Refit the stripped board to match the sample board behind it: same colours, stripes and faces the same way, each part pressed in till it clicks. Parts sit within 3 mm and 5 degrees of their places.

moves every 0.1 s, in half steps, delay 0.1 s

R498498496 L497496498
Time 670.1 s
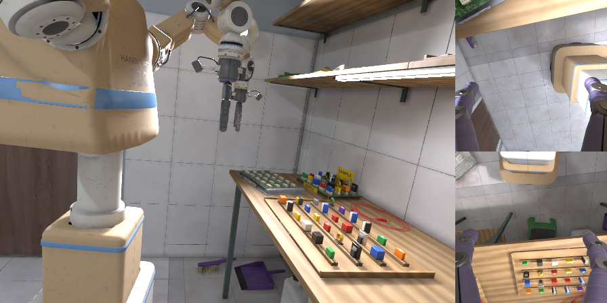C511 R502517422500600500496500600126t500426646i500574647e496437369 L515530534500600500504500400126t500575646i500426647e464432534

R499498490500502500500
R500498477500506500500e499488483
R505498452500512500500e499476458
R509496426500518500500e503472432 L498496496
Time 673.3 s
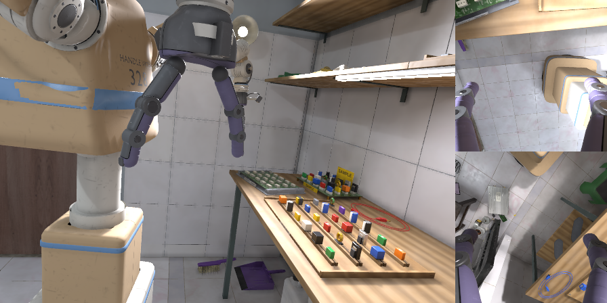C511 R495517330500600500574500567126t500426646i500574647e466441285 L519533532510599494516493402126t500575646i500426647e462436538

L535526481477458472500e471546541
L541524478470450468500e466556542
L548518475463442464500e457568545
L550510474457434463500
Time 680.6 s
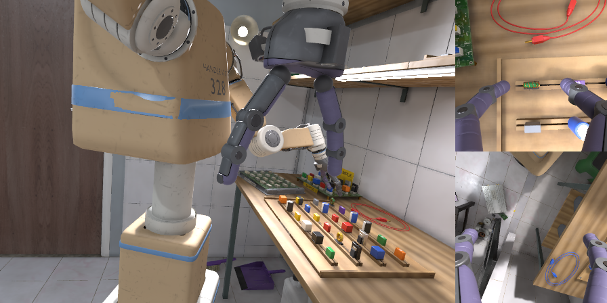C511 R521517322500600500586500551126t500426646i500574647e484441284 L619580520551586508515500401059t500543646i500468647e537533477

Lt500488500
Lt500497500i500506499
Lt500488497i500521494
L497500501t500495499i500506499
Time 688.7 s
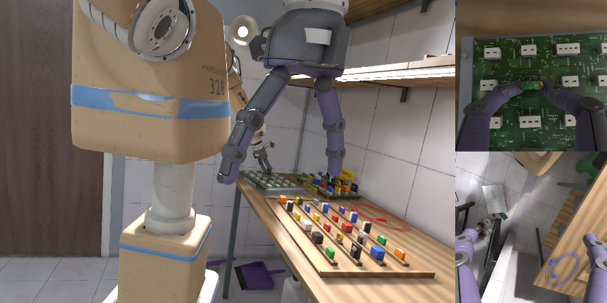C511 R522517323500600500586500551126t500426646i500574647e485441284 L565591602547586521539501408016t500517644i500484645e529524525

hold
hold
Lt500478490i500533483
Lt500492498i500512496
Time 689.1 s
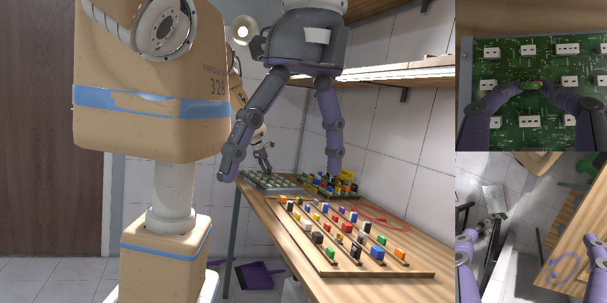C511 R521517323500600500586500551126t500426646i500574647e484441284 L565591602547586520539501408016t500516644i500484645e529525525

Lt500501500i500499500
Lt500503500i500497500
L499492497t500505499i500496499
Lt500507500i500494500
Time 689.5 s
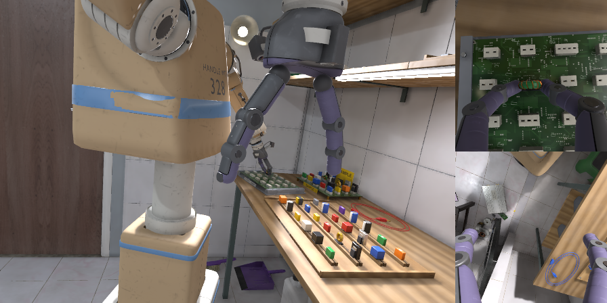C511 R521517322500600500586500551126t500426646i500574647e484441283 L565591602547586520539500408021t500519645i500481646e529525525

Lt500506501i500494500
hold
L498494499i500498501
L496484499
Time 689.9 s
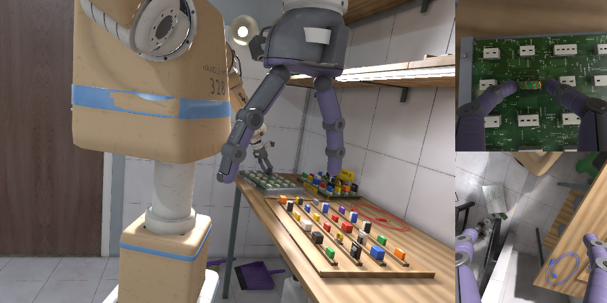C511 R521517322500600500586500551126t500426646i500574647e484441284 L565590602547586520539500408034t500525646i500475646e529524525

L496468499
L497446497
L500434489t500502500i500499500
L506444466
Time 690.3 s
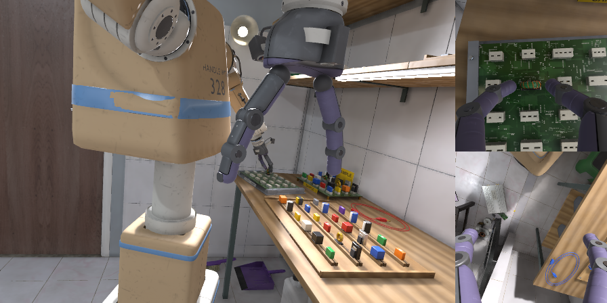C511 R521517323500600500586500551126t500426646i500574647e484441284 L564584602547586520539500408035t500526646i500474647e530525524

L510464442500502500500
L514482416500504500500
L519492397500506500500
L521496385498506499500
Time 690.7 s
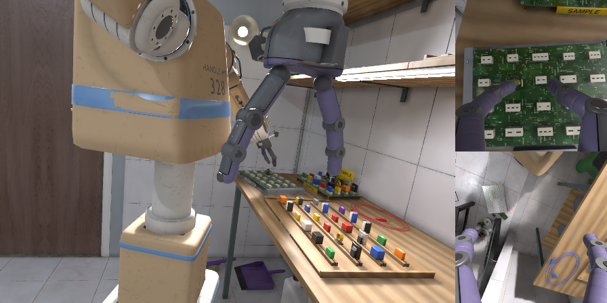C511 R521517323500600500586500551126t500426646i500574647e484441284 L567576591547586520538501408038t500528646i500473647e531531514

L521496386498506499500
L520498388498506499500
L521498386498506499500
L521498386498506499500
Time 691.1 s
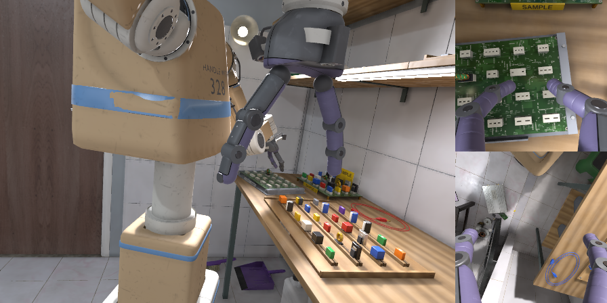C511 R521517322500600500586500551126t500426646i500574647e484441284 L571576567548586518534501406038t500528646i500473647e526540496

L519498386498506499500
L520500388498506499500
L519500390499506497500
L520500388499506497500
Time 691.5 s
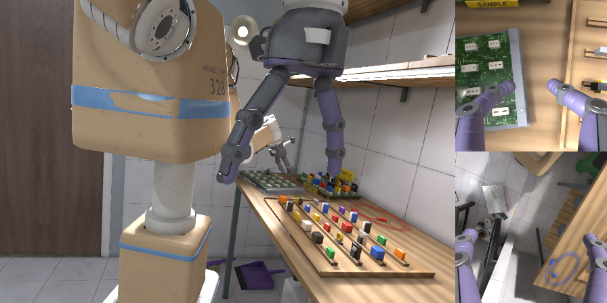C511 R521517322500600500586500551126t500426646i500574647e484441284 L576575543548586517531501405038t500528646i500473647e513546483

L521498391498506499500
L521498391498506499500
L522500389498506499500
L522500387498506499500
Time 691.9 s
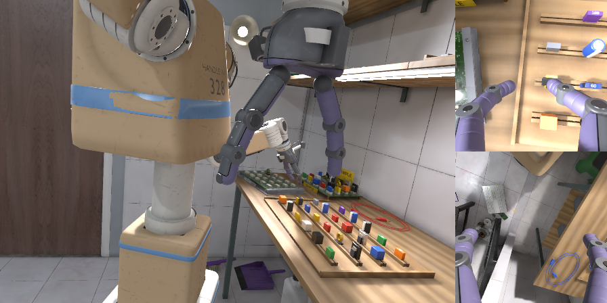C511 R521517322500600500586500551126t500426646i500574647e484441284 L581576520549586515528501404038t500528646i500473647e498549486

L521500385498506499500
L520502386498506499500
L519502386496508499500
L519500386496508499500
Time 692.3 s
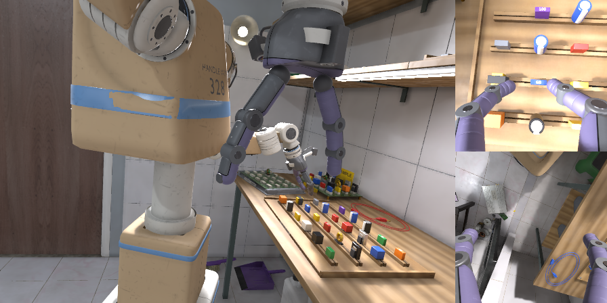C511 R521517322500600500586500551126t500426646i500574647e484441284 L585577496549586514525501403038t500528646i500473647e499544509

L519500384498506499500
L521500391498506499500
L521500391498506499500
L520502388498506499500
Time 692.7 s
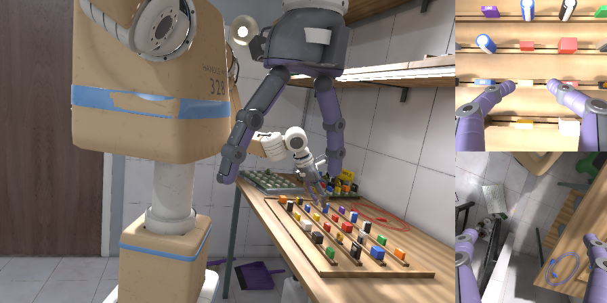C511 R521517322500600500586500551126t500426646i500574647e484441284 L590578472550586512521501402038t500528646i500473647e517539512

L520502393498506499500
L518500405497506501500
L514500422
L508500446498504499500
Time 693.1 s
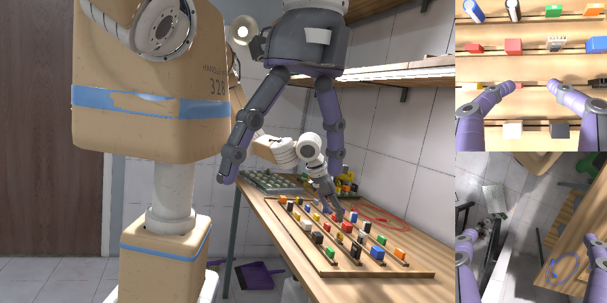C511 R521517322500600500586500551126t500426646i500574647e484441284 L594580450550586510517501402038t500528646i500473647e529538497

L505498468
L500498487
hold
hold
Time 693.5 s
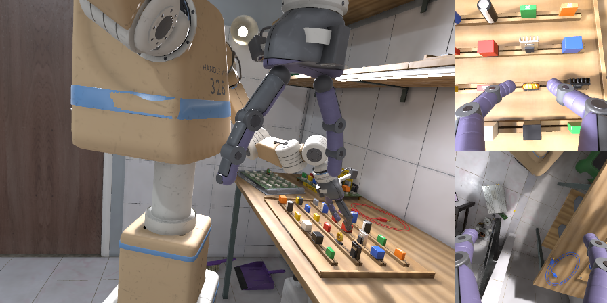C511 R521517322500600500586500551126t500426646i500574647e484441284 L596580441551586508516500401038t500528646i500473647e531538490

hold
hold
L499498504
L500498506
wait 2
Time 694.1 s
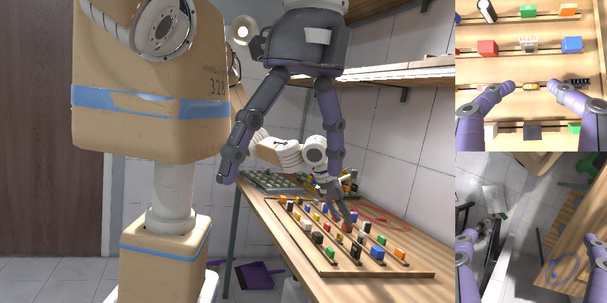C511 R521517322500600500586500551126t500426646i500574647e484441284 L596580441551586508516500401038t500528646i500473647e530538490

hold
L497510501
L495524502
L495542502
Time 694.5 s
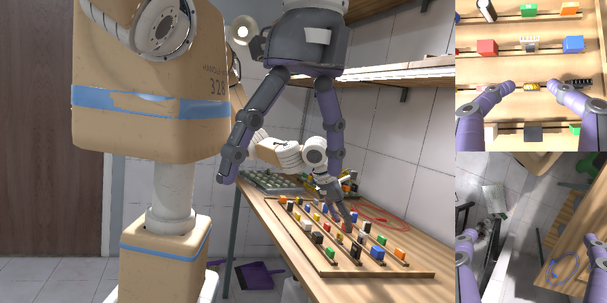C511 R521517322500600500586500551126t500426646i500574647e484441284 L596582441551586508516500401038t500528646i500473647e530538490

L497552501
L496546501
L496530501
L497512503
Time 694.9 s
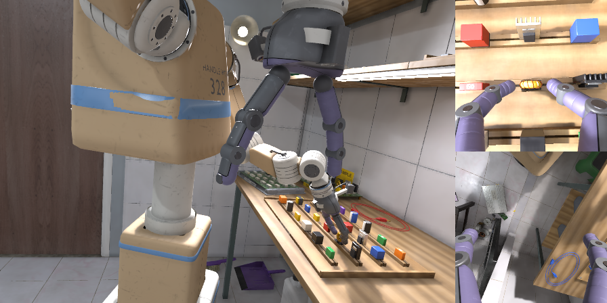C511 R521517322500600500586500551126t500426646i500574647e484441284 L595592441550586508516500401038t500528646i500473647e524542487

hold
hold
Lt500495501i500506500
Lt500489501i500513500
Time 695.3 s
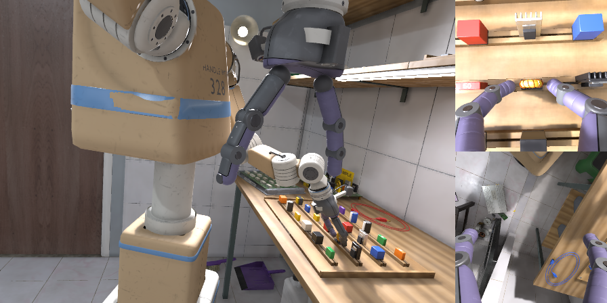C511 R521517322500600500586500551126t500426646i500574647e484441284 L595593442551586508516500401038t500528646i500473647e523542486

Lt500488500
Lt500495498i500508498
Lt500486494i500521491
Lt500477489i500534481
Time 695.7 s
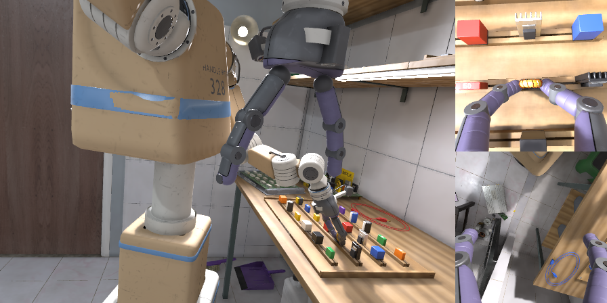C511 R521517322500600500586500551126t500426646i500574647e484441284 L595593442551586508516500401021t500519646i500482647e523542486

L499494502t500472485i500539476
L499484502t500471484i500540474
L499468502t500471484i500541474
L499446504t500472485
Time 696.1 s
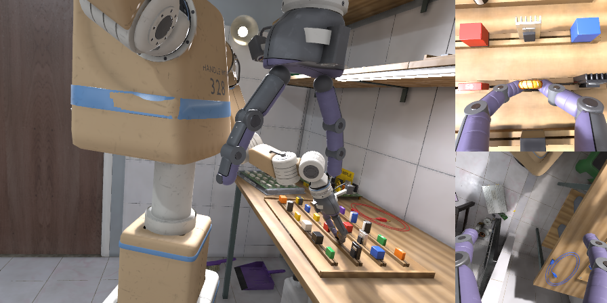C511 R521517322500600500586500551126t500426646i500574647e484441284 L595591442551586508516500401016t500516645i500484646e523542487

L497428508
L493434525
L489456549500498500500
L483476579499494502500
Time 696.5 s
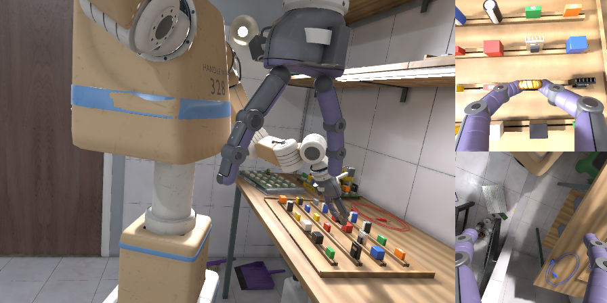C511 R521517322500600500586500551126t500426646i500574647e484441284 L595579445551586508515500401015t500516645i500484646e530538492

L480486601499494502500
L477492608502494501500
L476492612502494501500
L478494611500494500500
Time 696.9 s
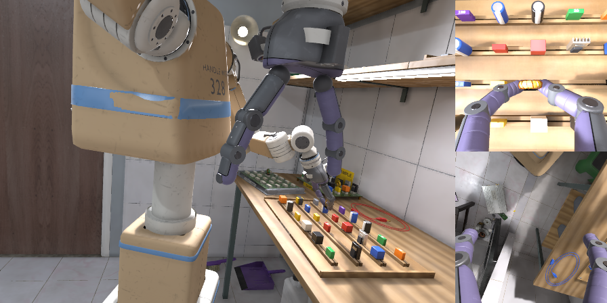C511 R521517322500600500586500551126t500426646i500574647e484441284 L591576466550586510519500402015t500516645i500484646e524537508

L478496611500492500500
L478496613503492499500
L478496611503494499500
L479496615503494499500
